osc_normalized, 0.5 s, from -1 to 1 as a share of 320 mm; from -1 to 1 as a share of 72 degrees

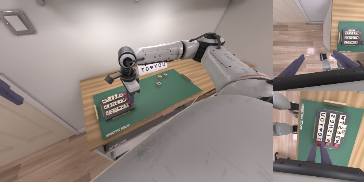R 410 -198 71, -1 0 -100, 99 -15 -1, 17. L 440 199 297, 0 0 -100, 0 -100 0, 128. Base. Camera 135 -46 492, 55 -39 -74, -58 -82 0

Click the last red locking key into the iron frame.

[-0.002, -0.001, -0.055, -0.004, -0.005, 0.001, 0.85, 0.000, 0.000, 0.000, 0.000, 0.000, 0.000, -1.00, 0.000, 0.000, 0.000]
